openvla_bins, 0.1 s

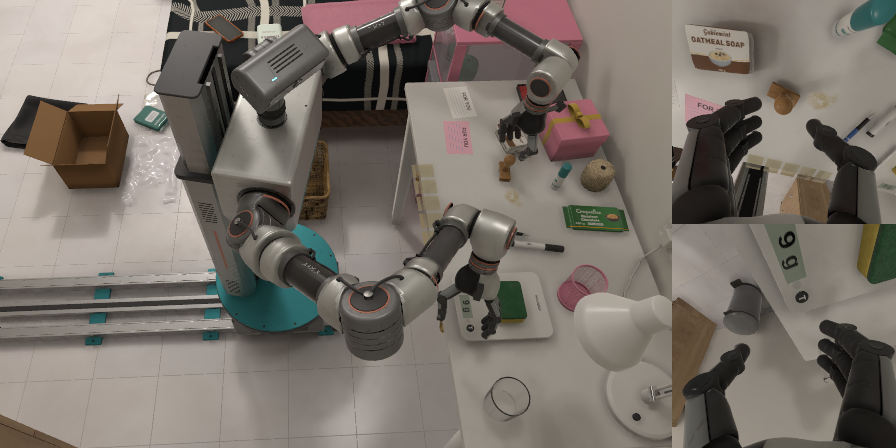R 284 213 1193, -13 84 52, 97 22 -12, 80, tips 0 -50 145, 23 48 147, 0 48 147, -23 48 146. L 475 -207 1415, -2 52 86, 28 82 -49, 51, tips 0 35 145, 23 -34 146, 0 -34 146, -23 -34 146. Base. Camera 1215, 2 -52 -85

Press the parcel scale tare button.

123 129 134 128 128 128 162 128 128 128 128 128 128 128 128 128 128 128 128 128 128 128 128 128 128 104 128 128 128 128 128 128 128 128 128 128 128 128 128 128 128
